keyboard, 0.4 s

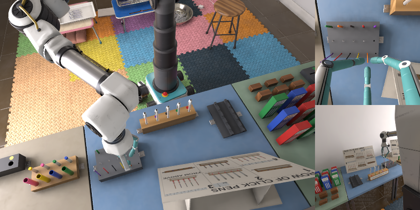R -132 667 210, 0 100 0, 97 1 -23, 15, tips 0 -14 199, 12 7 200, -12 7 200. Camera 1556, -4 84 54, 100 4 0

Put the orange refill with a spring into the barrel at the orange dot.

> f16 s1
